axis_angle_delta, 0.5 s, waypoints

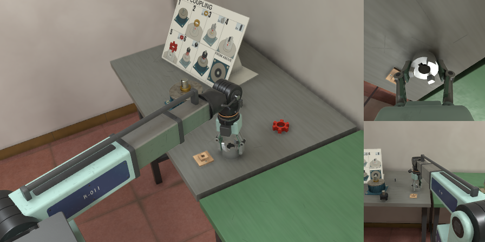R 173 -682 25, 0 0 -100, -82 -58 0, 58. Base. Camera -673 -97 975, 70 -35 -62, -53 -84 -13

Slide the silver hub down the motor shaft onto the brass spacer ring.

position: 2.1 -0.2 6.9; rotation: 0.00 0.00 1.00 11.1; gripper: 4.8
